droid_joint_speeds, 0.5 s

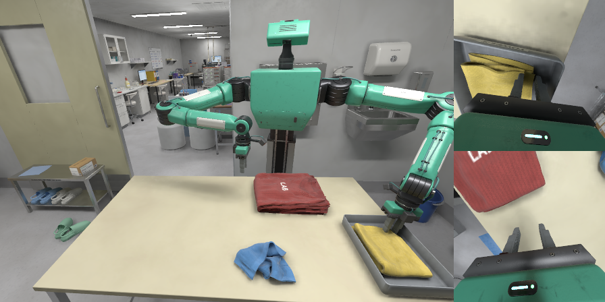R joints 79 43 -96 133 -106 85 -1, 383 -136 200, 0 1 -100, 100 4 0, 41. L joints 64 79 -104 104 80 -47 40, 427 475 28, 4 -13 -99, -23 96 -14, 24. Torso joints 747. Base. Camera 1206 69 679, -86 -30 -42, -31 95 -4

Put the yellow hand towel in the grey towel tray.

[0.00, 0.00, 0.00, 0.00, 0.00, 0.00, 0.00, 0.63, 0.12, -0.11, -0.11, 0.08, -0.35, -0.27, 0.39, 0.83, 0.000, 0.000, 0.000, 0.000]
